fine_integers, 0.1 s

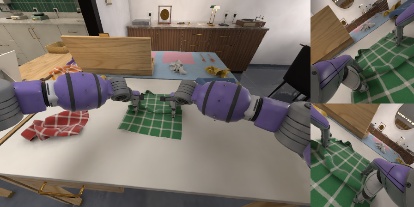R 636 -52 817, 2 3 -100, 100 6 2, 70, tips 14 8 127, 21 87 129, 4 98 126, -12 99 122. L 636 135 817, 1 -4 -100, -100 5 -1, 41, tips 15 -28 127, 20 -77 128, 4 -90 126, -12 -97 121. Base. Head 4 42. Camera 185 6 1260, 74 5 -67, 7 -100 0
63597,-5207,81668,-21468,-22756,-557,6968,1448,822,12654,2067,8734,12863,423,9846,12604,-1200,9914,12202,63558,13468,81717,21469,-22649,550,4098,1532,-2784,12675,2038,-7746,12814,376,-9019,12566,-1238,-9685,12144,0,0,0,707,7324

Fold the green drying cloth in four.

63720,-5296,81174,-21501,-22776,-566,2897,1656,3942,12235,2063,7686,12856,423,9042,12599,-1200,9716,12202,63667,13565,81197,21501,-22661,568,257,1733,-4555,11817,2038,-5665,12113,377,-6818,12313,-1238,-9060,12145,-12,0,0,708,7327
